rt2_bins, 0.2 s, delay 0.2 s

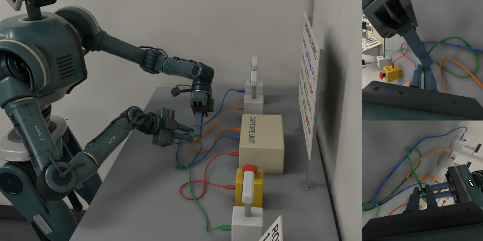R 480 1 924, 72 50 -48, -3 71 70, 16. L 509 5 928, 0 -71 -71, 0 71 -71, 8. Base. Camera 704 -1265 1587, -17 89 -43, 98 17 -5

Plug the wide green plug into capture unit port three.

0 128 128 128 128 128 128 255 128 128 128 128 128 128 209 128 128 128
